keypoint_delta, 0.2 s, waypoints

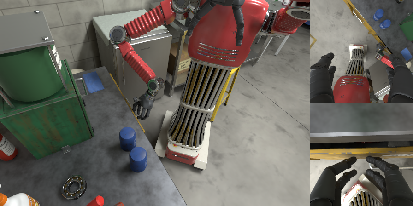R -41 868 663, -39 89 -22, -48 0 87, 22, tips 18 -19 147, 18 19 147, -18 20 147, -18 -19 147. L 200 264 528, 0 100 0, -96 0 27, 126, tips 18 74 147, 18 -74 147, -18 -74 147, -18 74 147. Camera 1654, 5 75 66, 100 -7 0

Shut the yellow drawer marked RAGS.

R493499496499499495495499503t500499500i500501501m500500500r500500500 L499500499500501501500501501
